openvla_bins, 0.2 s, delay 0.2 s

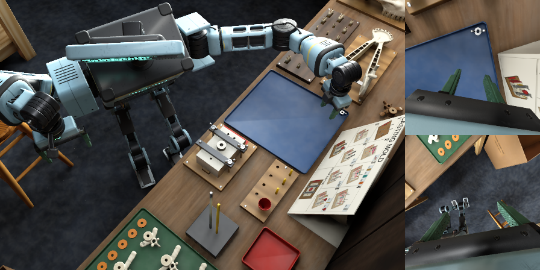R -399 46 1058, 1 52 85, -89 39 -22, 110. L 477 -95 1348, 1 51 86, 35 80 -48, 52. Base. Camera 1201, -1 -52 -85

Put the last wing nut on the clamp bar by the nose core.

128 128 128 128 128 128 255 152 123 142 129 121 115 120 128 128 128
